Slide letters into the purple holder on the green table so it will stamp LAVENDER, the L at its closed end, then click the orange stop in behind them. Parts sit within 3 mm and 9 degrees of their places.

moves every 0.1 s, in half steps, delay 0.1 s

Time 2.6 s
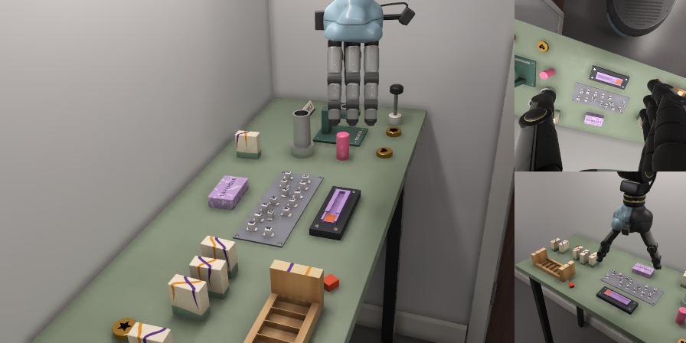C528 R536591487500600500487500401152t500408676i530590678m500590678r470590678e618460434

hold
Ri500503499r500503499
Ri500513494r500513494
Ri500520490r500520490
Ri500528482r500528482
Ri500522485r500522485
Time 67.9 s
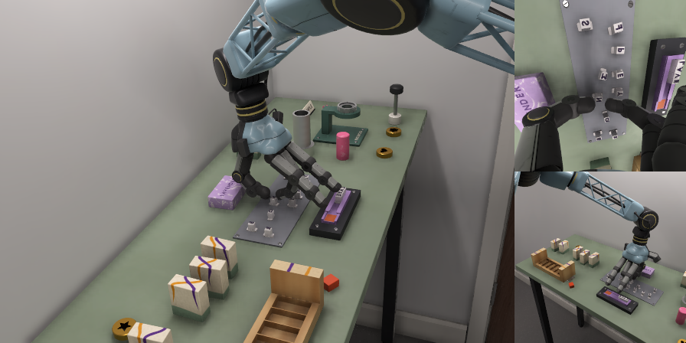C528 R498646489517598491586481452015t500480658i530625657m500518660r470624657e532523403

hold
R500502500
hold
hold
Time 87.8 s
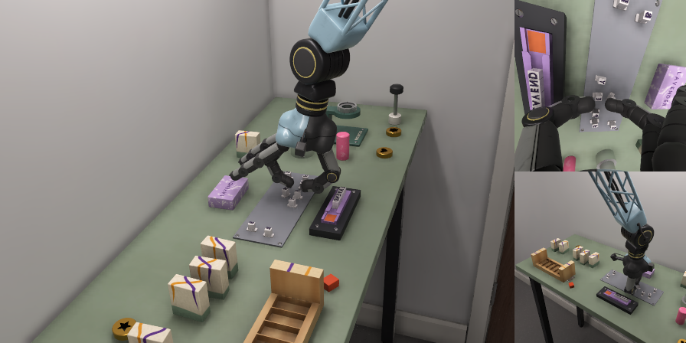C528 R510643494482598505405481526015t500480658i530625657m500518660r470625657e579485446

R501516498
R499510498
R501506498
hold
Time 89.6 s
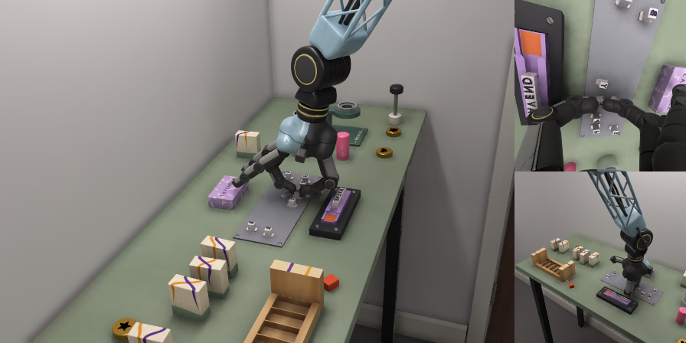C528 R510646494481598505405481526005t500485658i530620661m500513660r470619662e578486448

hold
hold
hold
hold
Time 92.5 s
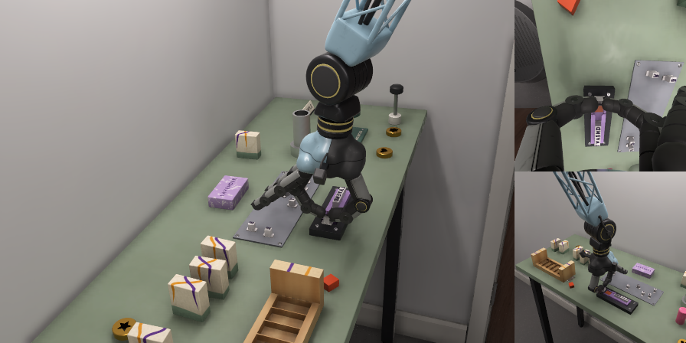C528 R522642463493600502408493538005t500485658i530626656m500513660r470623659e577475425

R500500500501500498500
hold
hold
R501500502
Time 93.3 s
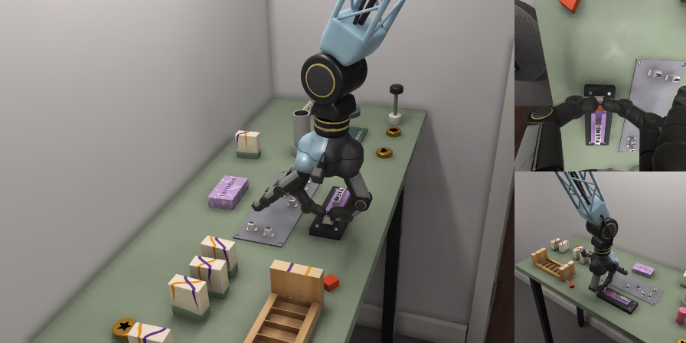C528 R522642463495600502408495538005t500485658i530626656m500513660r470623659e576476425

R508504519
R509504521
R512504526
R512502532
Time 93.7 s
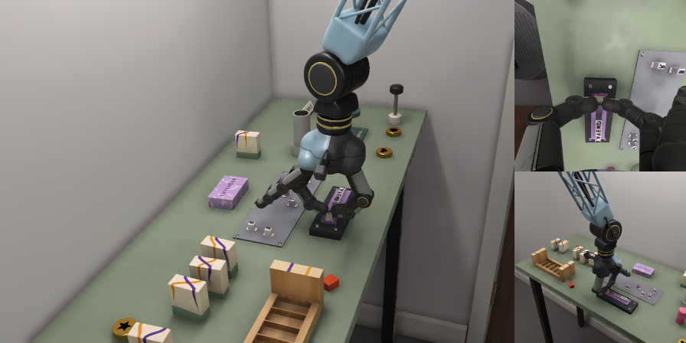C528 R524642467495600502408495538005t500485658i530626656m500513660r470623659e577476427

R516502535
R511502528
R506500516
hold
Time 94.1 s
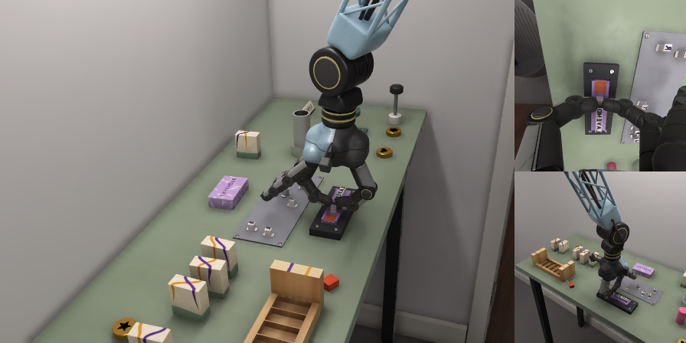C528 R526642473495600502408495538005t500485657i530626656m500513660r470623659e579477431

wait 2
Rt500503498m500495497r500503497
Rt500501499m500498499r500501499
Rt500499500m500501500r500501500
hold
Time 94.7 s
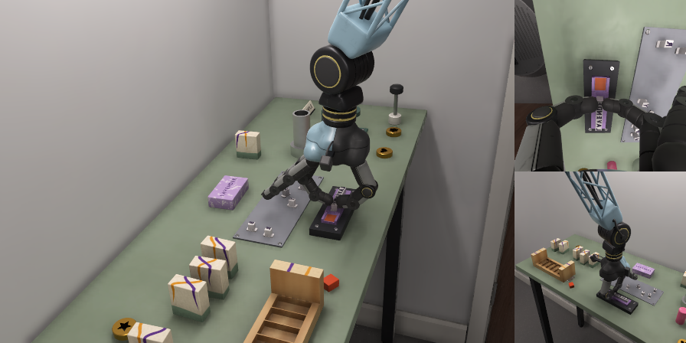C528 R527642474495600502408495538005t500484657i530626656m500513660r470622659e579477432

Rt500498500m500502500r500501499
Rt500498500m500502500r500500501
Rt500496500m500504500r500501499
Ri500499501m500504500r500501499
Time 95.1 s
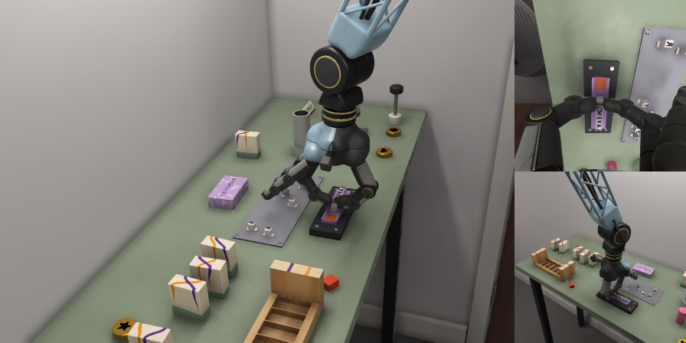C528 R527642474495600502408495538008t500483658i530626656m500514660r470623659e579477432

hold
Rr500504497
Rr500504496
R500498500r500503497
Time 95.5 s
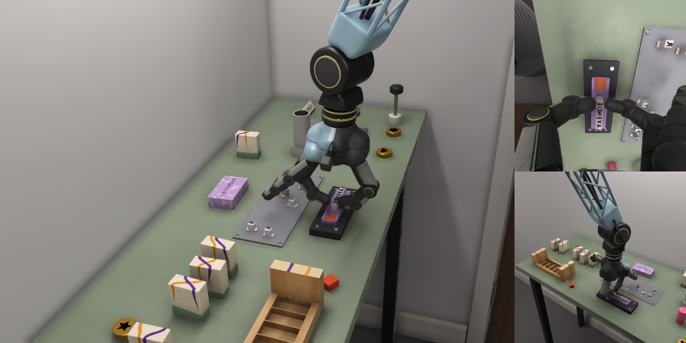C528 R527642474495600502408495538015t500480657i530625657m500518660r470623659e579477432

R500496500
R500486500
R494480498
R474478489
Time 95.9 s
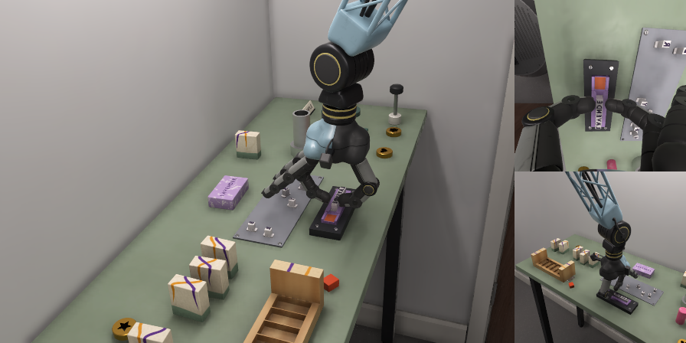C528 R526640474495600502408495538015t500480657i530625657m500518660r470624657e579476431

R448482478499498498500
R414490467497498495500
R395500460497498495500
R393512460499498496500
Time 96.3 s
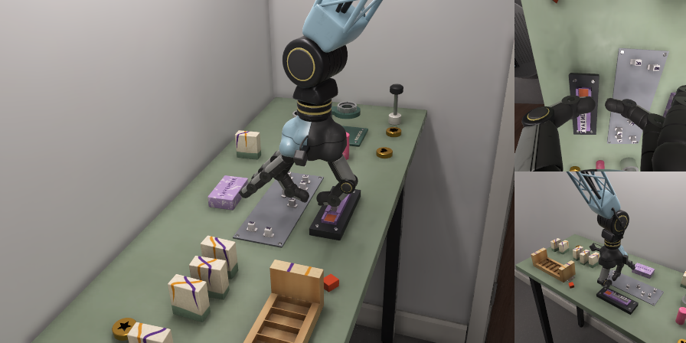C528 R513637469497600501407497537015t500480657i530625657m500518660r470624657e575477427

R406520463501498496500
R432528474501498498500
R458530485
R481518493
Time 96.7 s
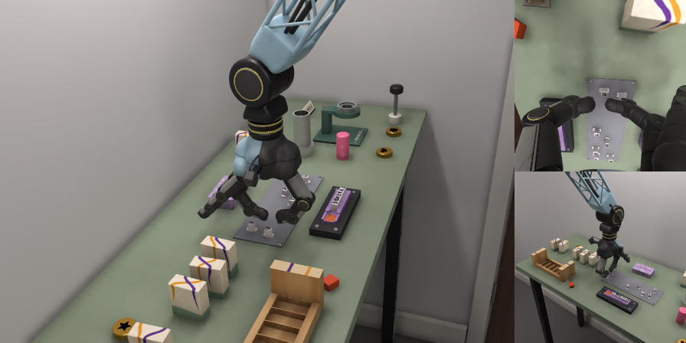C528 R495642462501600500407500536015t500480657i530625657m500518660r470624657e563486423

hold
hold
R501500502500500500500
hold
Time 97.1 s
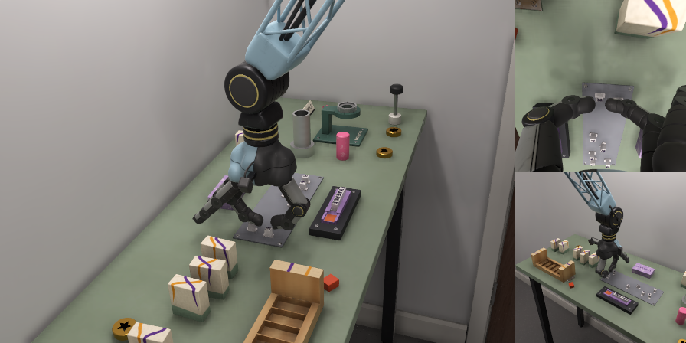C528 R494644461500600500407500536015t500480657i530625657m500518660r470624657e561488423

hold
R500508500e494506498
R498514499e490510499
R499516498498500499500e491510502
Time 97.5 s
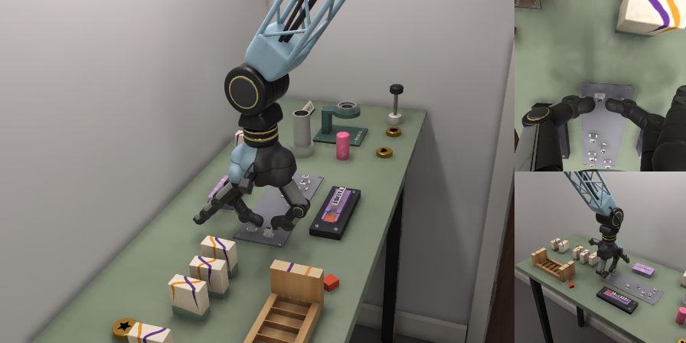C528 R494645462500600500407500536015t500480657i530625657m500518660r470624657e560488422

R501510498
R500504500
hold
hold
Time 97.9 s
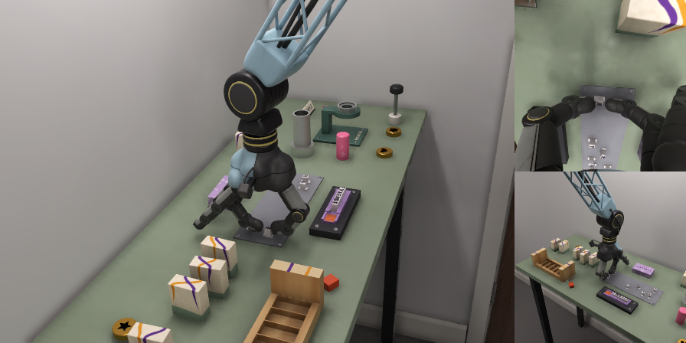C528 R494647461500600500407501536015t500480657i530625657m500518660r470624657e559490423

hold
Rt500503500m500497500
Rt500505500m500495500
hold
Rt500504500m500495500
Rt500503500m500495500
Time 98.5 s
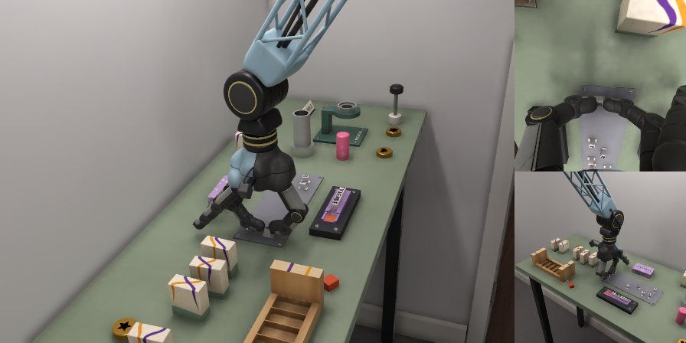C528 R494647461500600500407500536007t500484657i530625657m500514660r470624657e559490423

Rt500498500m500499500
Rt500501498i500498501m500496497r500498502
Rt500503498i500497502m500494497r500496503
Ri500497502m500495498r500495504
